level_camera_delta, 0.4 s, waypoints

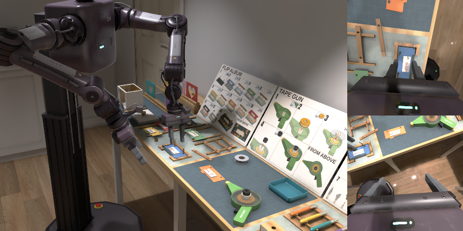R -115 626 1196, 49 86 10, 21 0 -98, 110. L 16 707 1462, 7 99 -14, -88 0 -47, 37. Camera 771, 0 38 93, 100 0 0

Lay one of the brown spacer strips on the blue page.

R500500501500500500500 L562484506474486483491
